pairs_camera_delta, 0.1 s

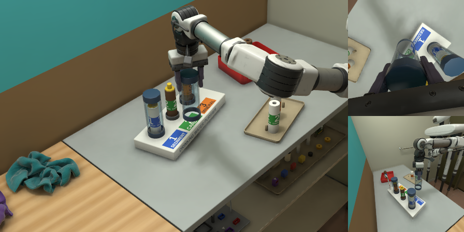R 49 -97 1577, 7 80 59, -97 19 -14, 58. Base. Camera 1949, -8 -80 -59

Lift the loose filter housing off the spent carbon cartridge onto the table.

position x=+21 y=+50 z=+0 rotation rx=+0.2 ry=+0.6 rz=+0.4 grip=-10 | base forward=+0 left=+0 turn_left=+0.0
